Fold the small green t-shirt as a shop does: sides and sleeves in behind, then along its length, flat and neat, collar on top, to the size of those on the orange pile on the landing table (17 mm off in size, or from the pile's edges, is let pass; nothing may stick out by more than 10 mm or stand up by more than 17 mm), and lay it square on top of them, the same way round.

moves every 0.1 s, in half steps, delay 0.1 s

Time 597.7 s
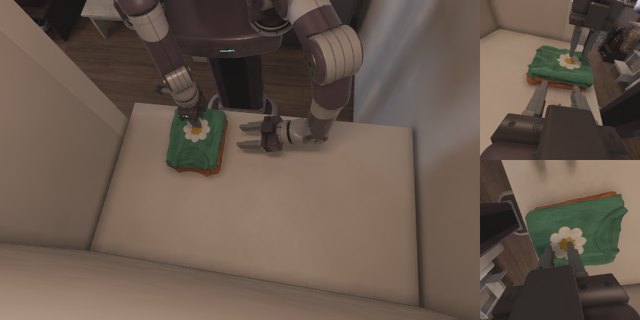C570 R448709355500600500488500401035e438586377 L482707340409539511513501599048e535616339

R500484503500500500504 L513488503499500494503
R500482503 L513488503501500493500
R497482503500500500504 L515486504499500492503
R497480503 L515484504499500492500
R497478503499500502506 L516484505499500492503
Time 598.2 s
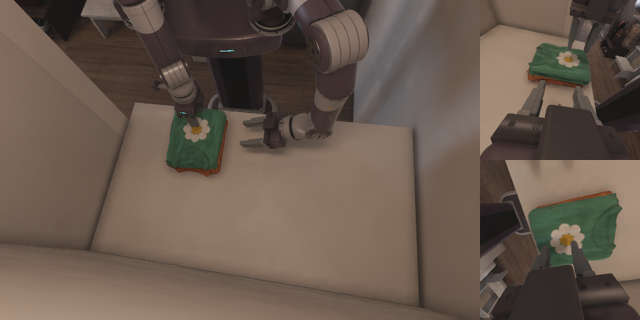C570 R448704355500600500488500401043e436583379 L485704341411544511512500599056e536610341

R497476503 L516482505498500490500
R497476503500500500505 L516480505499500489503
R497474503 L518480507500500490500
R496476505500502500504 L519480505499500489503
R496474505 L519478505499500489500
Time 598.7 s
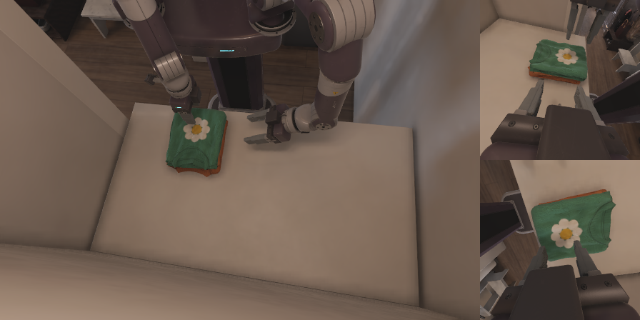C570 R446697356500600500487500401058e433577384 L489698342416553510512500599065e536599346

R495474506500500500503 L516478505499502489500
R493474505 L515478507499502489500
R492474504502500501503 L515478507497500487504
R493474505 L516478508496500489500
R493474505500500500503 L518478507498500490500
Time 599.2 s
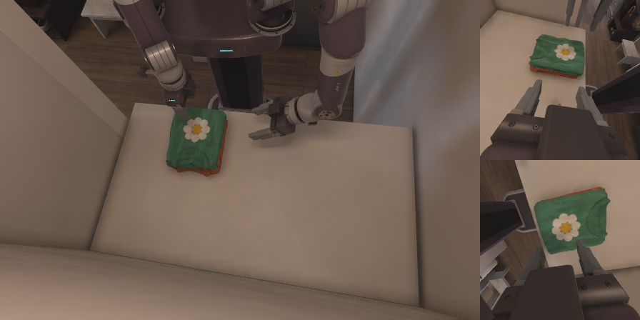C570 R444691357500600500487500401064e430573388 L492693343422562509512500599069e534590351

R492474506 L518476507499500489500
R492476506499500502503 L516476508497500487504
R491476505 L515478507496500489500
R491476505 L515478507498500490500
R489478507 L514478509499500489500
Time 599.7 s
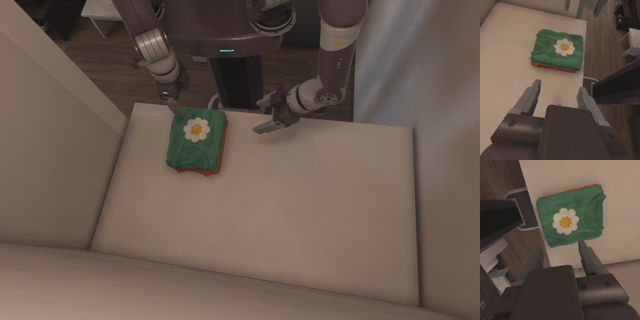C570 R441683358500600499487499401070e426568395 L497686345430571507512502599073e531578360

R491478505502500501505e488482511 L514478509499500489503e485480519
R491478508e488484511 L512480507498500490500e483474527
R492480506 L513482506498500490500
R491482505500500500500 L512482507499500492500
R491482505500500500504 L509482508498500493503
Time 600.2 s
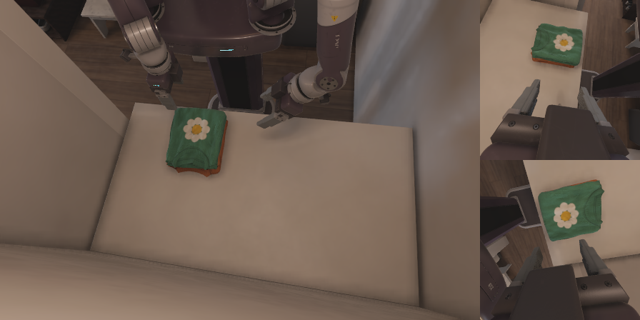C570 R438678360500600500487500401075e424565398 L499681347436577505512503599076e528572366

R493486505 L509484505498500493500
R495488503 L509486505498502493500
R493488505 L509488505499502494500
R495490503 L506490505501500496500
R499494502
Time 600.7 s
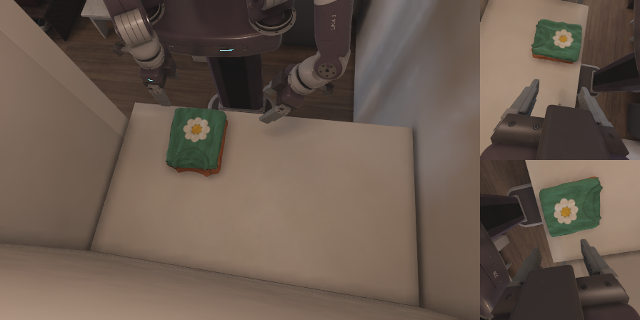C570 R435674361500600500487500401079e421563403 L501676349442581504513504599079e525567372

L503498500
hold
hold
L502502501498500499500
hold
